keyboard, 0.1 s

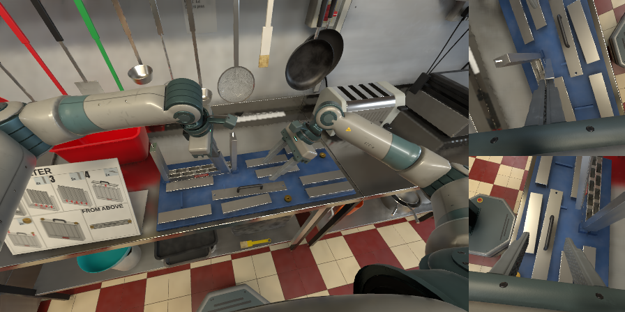R 126 538 407, -53 84 -9, -24 -4 97, 64. L -63 452 408, 14 94 32, 0 32 -95, 1. Base. Head -12 49. Camera 710, 0 75 66, 100 0 0

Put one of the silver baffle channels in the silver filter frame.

R> d4 f2 s1 i1 e1 l1 L> a2 f2 w5 k1 q2 x1
